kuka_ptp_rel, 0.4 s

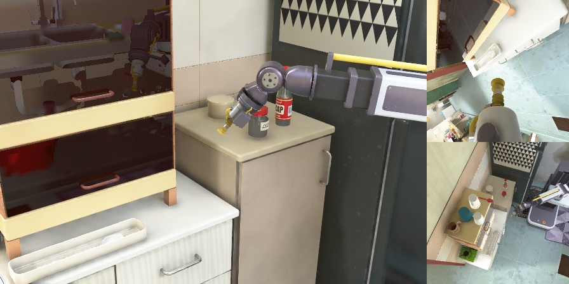R joints 46 95 32 60 1 -57 -111, 529 -496 141, 44 -43 -79, -76 28 -58, 40. Torso joints 586. Camera 1282 461 622, -56 -73 -39, -80 60 1

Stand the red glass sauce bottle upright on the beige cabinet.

PTP_REL {A1 7.00, A2 3.21, A3 -7.6, A4 -8.2, A5 -1.11, A6 -3.60, A7 11.11}
